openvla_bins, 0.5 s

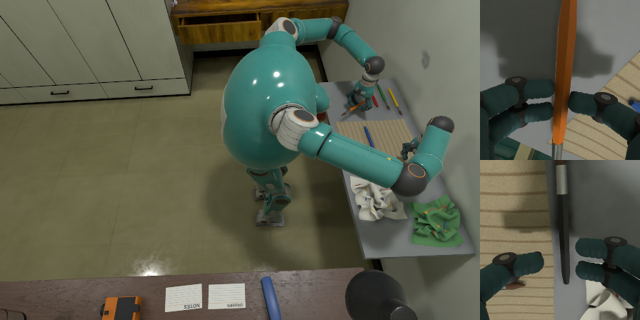R 664 16 1080, 5 53 85, 4 85 -53, 26, tips 0 -22 129, 12 21 131, -12 21 131. L 545 -247 1267, 5 54 84, 56 68 -47, 10, tips 0 15 129, 12 -12 130, -12 -13 130. Base. Camera 1840, -5 -53 -85

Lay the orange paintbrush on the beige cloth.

128 128 128 128 128 128 52 128 128 128 128 128 128 128 128 128 132 162 106 124 96 77 0 128 128 128 128 128 128 128 128 128 128 128 128
